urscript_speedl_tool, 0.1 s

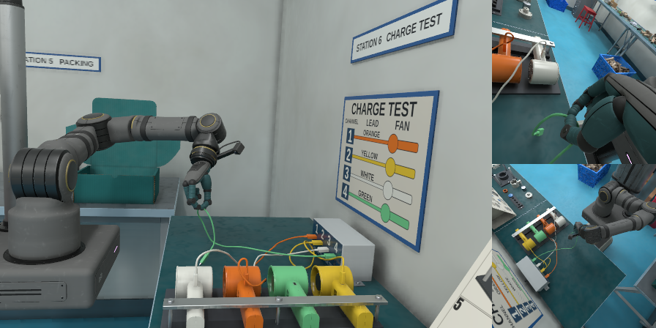R -85 226 826, 25 96 -16, -55 0 -83, 0, tips 14 33 91, 16 43 93, 6 38 53. Base. Camera 356, 1 14 99, 100 -5 0

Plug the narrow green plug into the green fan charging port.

speedl(in_tool([-0.094, -0.039, 0.065, -0.13, 0.08, 0.36]), a=5)
rq_move(254)
set_thumb([0.000, 0.000, 0.000])
set_index([0.000, 0.000, 0.000])
set_middle([0.000, 0.000, 0.000])
set_base([0.000, 0.000, 0.00])
